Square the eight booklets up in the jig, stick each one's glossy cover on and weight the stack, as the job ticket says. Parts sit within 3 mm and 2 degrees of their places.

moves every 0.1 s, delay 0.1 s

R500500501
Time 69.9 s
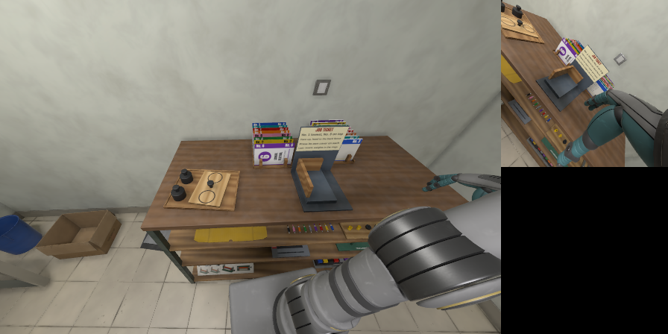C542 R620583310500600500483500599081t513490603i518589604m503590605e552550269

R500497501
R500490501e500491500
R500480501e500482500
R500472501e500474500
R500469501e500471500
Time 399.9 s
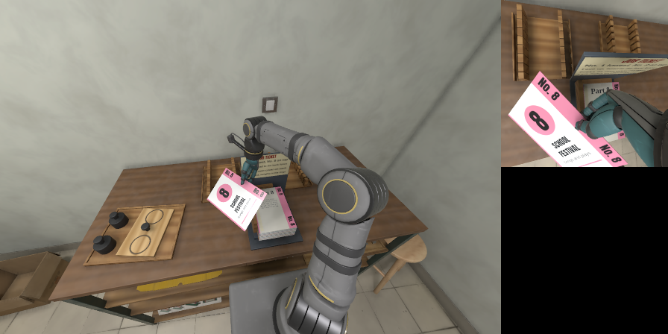C541 R492611357452571448548571552000t512537603i517544605m502544604e540552299

R566521487485523519500
R565523490486523519500
R565526493487523520500e537511491
R565529495489523520500e542516494
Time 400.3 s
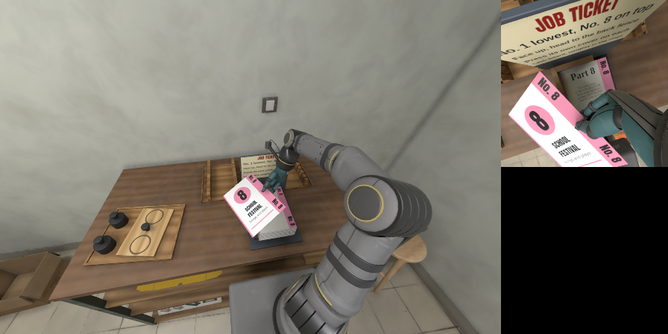C541 R511617354427550454542587527000t512537603i517544605m502544604e549551291

R564533496490523521500
R562537497492523520500
R555539497494521519500
R548540497495519516500
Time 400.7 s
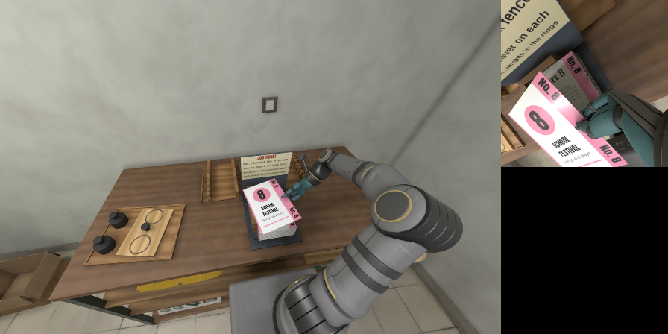C541 R531627353408526471525596508000t512537603i517544605m502544604e563557290

R536534498497516513500
R526528499498512509500t505533478
R515517499499507506500
R507509500
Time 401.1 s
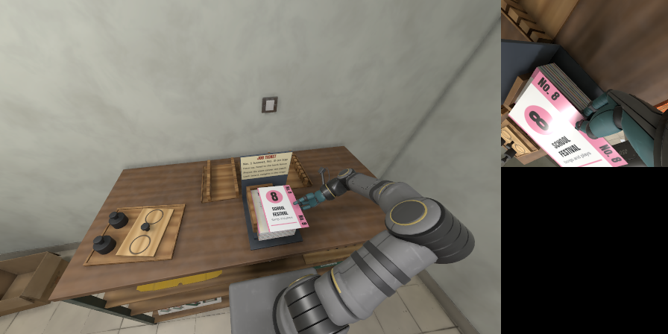C541 R542637353402512486512599502000t512537603i517544605m502544604e574565289

hold
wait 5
R499500500
hold
hold
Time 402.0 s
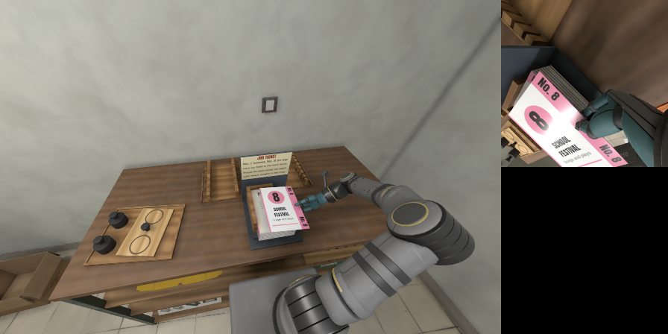C541 R543638353401510487510599501000t512537603i517544605m502544604e575567289

R499500501
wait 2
R497502505500501497500
R495505509501501494500
R492508514501502491500
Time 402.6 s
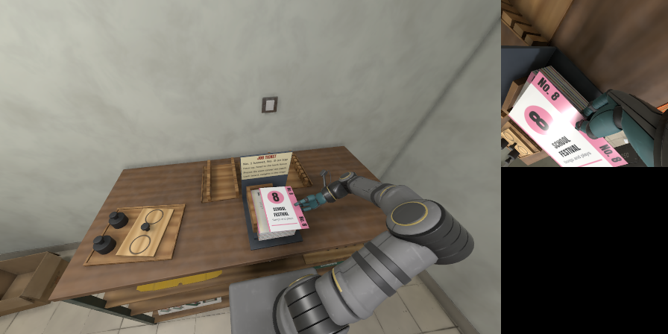C541 R543639354401511488511599501000t512537603i517544605m502544604e575567290

R491510516501502490500
R493513513501502491500e496500508
R495513509501501493500t505533478i498475484
R497510505
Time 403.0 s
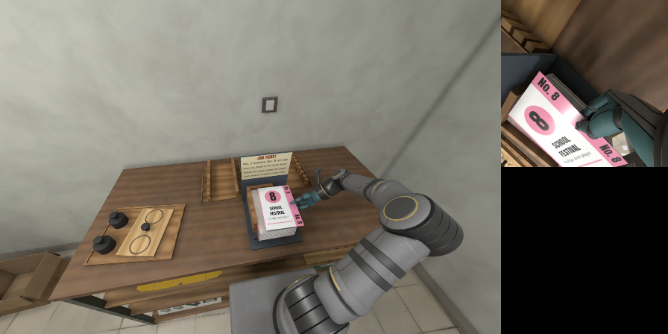C541 R540642358403521490521598502000t512537603i517544605m502544604e573566292

R499506502
hold
R500501500500500499500
hold
